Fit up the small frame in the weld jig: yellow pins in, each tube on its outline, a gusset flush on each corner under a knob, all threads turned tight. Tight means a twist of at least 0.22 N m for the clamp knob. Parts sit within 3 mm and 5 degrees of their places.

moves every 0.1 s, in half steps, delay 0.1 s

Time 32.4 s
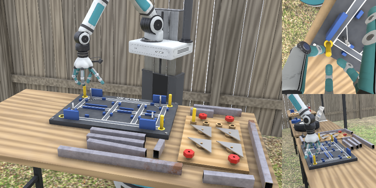C520 R420618629500600499444499417040t500472646i610464632m516522646r484523646l392465633e473478669

R586446455500504500500i503499497l496499496
R605464445501506498500
R611476444500508497500l497499497
R611484444498508499500i503499497
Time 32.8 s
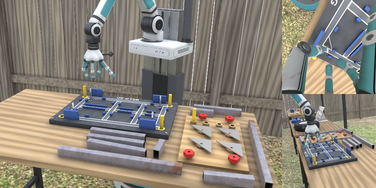C520 R441610617500600499441499420040t500472646i611464631m516522646r483523646l391465632e487472669

R609486443498508499500
R611488441500508497500l496499496
R612492442501508498500
R611494441500510500500
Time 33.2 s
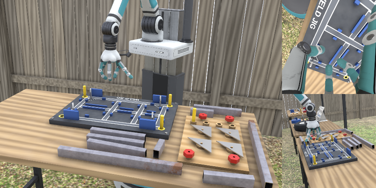C520 R466607604499600500436499423040t500472646i611464631m516522646r483523646l389464631e498470665

R609496443498510499500
R609498443500508497500
R609498443500508497500
R611500441498510499500
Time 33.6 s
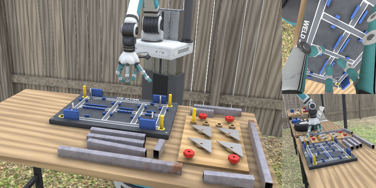C520 R490607590499600500431499428040t500472646i611464631m516522646r483523646l389464631e507471660

R611502441498510499500
R609502443500508497500
R609504443500508497500
R609506443498508499500
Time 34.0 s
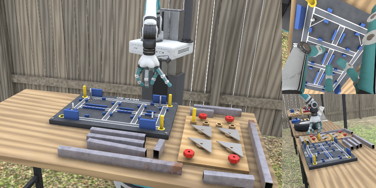C520 R514608577499600500426500433040t500472646i611464631m516522646r483523646l389464631e516475652

R611508444498508499500
R609510443500510497500
R608512444500510497500
R608516444498508499500
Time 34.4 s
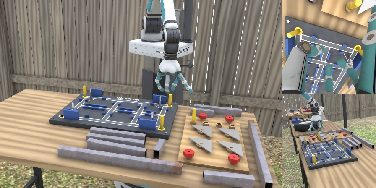C520 R539610564500600500421500439040t500472646i611464631m516522646r483523646l389464631e526483642

R607520446498506499500
R598528449
R582534458498502499500
R550536474
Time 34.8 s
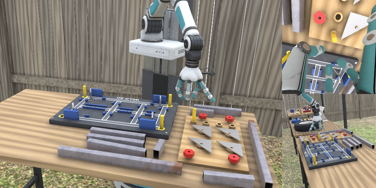C520 R560617552499600500419500441040t500472646i611464631m516522646r483523646l389464631e537496633

R520534492
R504520501
hold
hold
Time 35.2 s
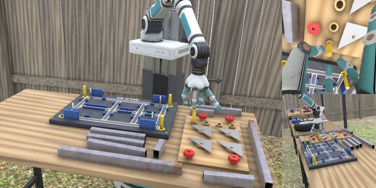C520 R563622550500600500419500441040t500472646i611464631m516522646r483523646l389464631e539500631

hold
R498498503
hold
R498502503t500503500i502500498m499498500r502497500l498499498
R499510502t500507500m497495500r504495500
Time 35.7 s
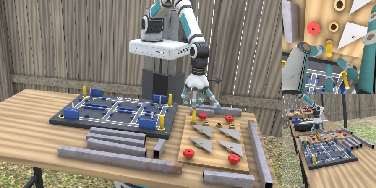C520 R563622550500600500419500441039t500472646i611464631m516522646r484522647l389464631e539500631

R499518502t500509500m495493500r506492500
R498522503t500511500i502499498m493491500r507491500
R499522504t500510500m493491500r506491500
R500518503t500508496i501499499m496494497r505494496l499500499
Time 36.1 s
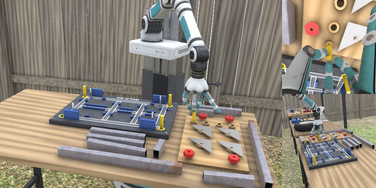C520 R563627550500600500419500441017t500484647i611464631m510514647r490513647l389464631e539503629

R500512503t500501500i502499498m500499500r501499500l498499498
Rt500506497m497496497r503495497l499500499
Rt500517491i499501501m491487492r509487492l501500501
Rt500527481i495502504m485479484r515478483l505501504
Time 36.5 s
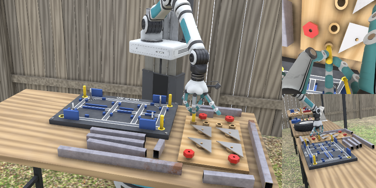C520 R563629550500600500419500441011t500487646i612464630m508511646r492511646l388464630e539504628

Rt500529477i492503506m483477481r517476480l506502505
Rt500528478i493502505m484478482r516478481l506502505
Rt500527479i496501503m485479483r515479482l506502505
Rt500526480m486480483r514479483l506502505
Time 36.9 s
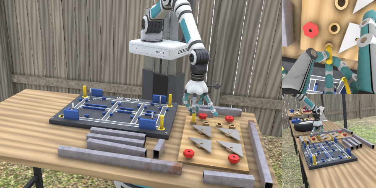C520 R563629550500600500419500441009t500488645i599468640m508511646r493511646l395466636e539504628

Rt500526481i501500499m486480484l506502504
Rt500525481m486481484r514480483l504501502
Rr514480484l502501501
Rt500525482i503499498r513480484l504502503
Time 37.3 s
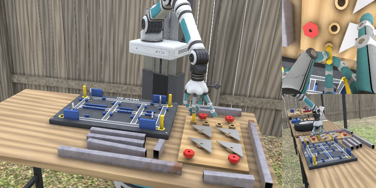C520 R563629550500600500419500441009t500488645i596469643m508511646r493511646l401468640e539504628

Rl506502504
R498496503m487481485l505501503
Rt500524482l501500500
Rl500500499
